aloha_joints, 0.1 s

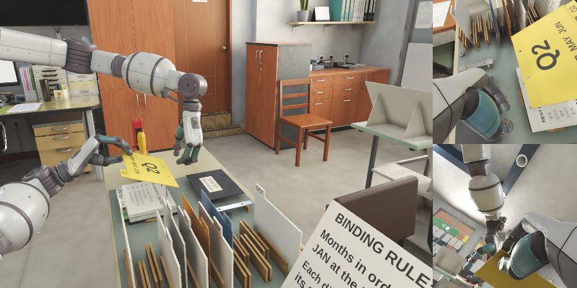R joints 39 2 -91 95 -80 -73 95, 476 351 981, 90 33 -29, 27 11 96, 0, tips 22 49 152, 34 66 154, 9 66 154. L joints 77 58 -80 79 93 -78 -32, 637 441 932, -43 29 -86, -47 73 49, 18, tips 21 -39 153, 30 -77 154, 6 -77 155. Torso joints 559. Base. Camera 751 -590 1351, 2 94 -34, 100 -2 -2
[1.337, 1.007, -1.401, 1.378, 1.617, -1.353, -0.562, 0.15, 0.021, -0.039, 0.153, 0.030, -0.077, 0.154, 0.006, -0.077, 0.155, 0.686, 0.043, -1.595, 1.653, -1.404, -1.269, 1.650, 0.00, 0.022, 0.049, 0.152, 0.034, 0.066, 0.154, 0.009, 0.066, 0.154, 0.559, 0.000, 0.000, 0.000]

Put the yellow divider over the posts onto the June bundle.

[1.338, 1.007, -1.401, 1.377, 1.617, -1.353, -0.563, 0.15, 0.021, -0.038, 0.153, 0.030, -0.077, 0.154, 0.006, -0.078, 0.154, 0.670, -0.021, -1.657, 1.477, -1.579, -1.332, 1.799, 0.00, 0.025, 0.073, 0.142, 0.031, 0.054, 0.149, 0.008, 0.055, 0.148, 0.559, 0.000, 0.000, 0.000]
